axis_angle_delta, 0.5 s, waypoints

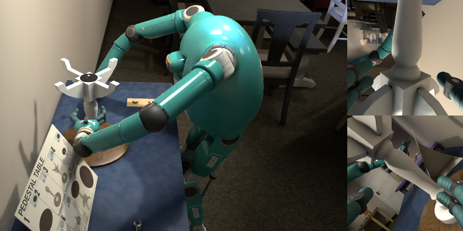R 513 -63 165, 3 99 14, 65 9 -76, 85, tips 0 -51 146, 12 50 147, -12 50 147. L 515 146 233, 0 -100 -1, 100 0 0, 85, tips 0 51 145, 12 -51 147, -12 -51 147. Base. Camera 360 1377 1059, -13 -82 -56, -99 11 7

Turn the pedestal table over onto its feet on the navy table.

right position: 0.4 3.9 -6.0; rotation: -0.17 -0.98 -0.03 46.7; gripper: 8.5; thumb: 0.0 0.0 0.0; index: 0.0 0.0 0.0; middle: 0.0 0.0 0.0
left gripper: 8.5; thumb: 0.0 0.0 0.0; index: 0.0 0.0 0.0; middle: 0.0 0.0 0.0
base: 0.0 0.0 0.0
